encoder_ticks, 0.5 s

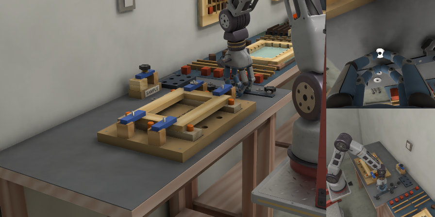R joints 33 20 120 -10 39 -10, 683 -278 -9, -3 -12 -99, 97 -25 0, 9, tips 18 -13 147, 18 13 147, -18 6 144, -18 -5 144. Torso joints 324. Base. Camera -60 1215 531, 55 -77 -34, -82 -57 -5
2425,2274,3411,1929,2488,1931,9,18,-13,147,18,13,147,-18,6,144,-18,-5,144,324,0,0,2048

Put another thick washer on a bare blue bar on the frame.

2408,2247,3402,1935,2526,1938,0,19,-1,142,18,-5,139,-18,-5,139,-18,6,139,324,0,0,2048
